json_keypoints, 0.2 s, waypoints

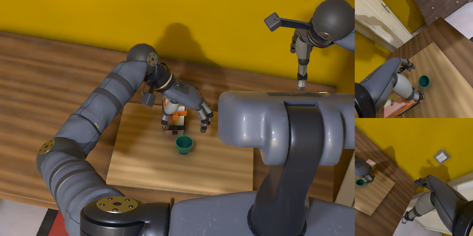R 554 -103 1166, 0 0 -100, 100 -1 0, 96, tips 15 -12 123, 21 106 124, 4 106 125, -13 107 122, -28 104 102. L 608 127 910, 2 0 -100, -1 100 0, 76, tips 17 -1 124, 21 -92 126, 4 -93 125, -12 -90 122, -28 -92 108. Base. Camera -407 141 1961, 70 0 -71, 4 -100 4
{"right": {"points": [554.3, -103.0, 1285.8, 496.3, -102.8, 1165.8, 612.3, -103.6, 1165.8], "thumb": [14.9, -12.1, 123.1], "index": [21.1, 105.6, 124.2], "middle": [3.9, 106.3, 125.3], "ring": [-12.6, 106.7, 121.6], "little": [-28.2, 104.4, 102.2]}, "left": {"points": [605.2, 126.7, 1030.3, 607.0, 175.1, 910.4, 608.3, 78.7, 910.2], "thumb": [16.6, -0.9, 124.3], "index": [21.3, -92.1, 125.7], "middle": [3.6, -92.5, 125.0], "ring": [-12.4, -90.1, 121.8], "little": [-28.1, -91.7, 108.4]}, "base": [0.0, 0.0, 0.000]}

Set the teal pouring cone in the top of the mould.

{"right": {"points": [554.4, -103.0, 1285.7, 496.5, -102.8, 1165.7, 612.5, -103.6, 1165.8]}, "left": {"points": [603.4, 125.4, 1016.2, 602.8, 173.7, 896.3, 603.9, 77.5, 896.1], "thumb": [16.6, -0.7, 124.2], "index": [21.4, -92.1, 125.8], "middle": [3.5, -92.6, 125.0], "ring": [-12.4, -90.0, 121.8]}}
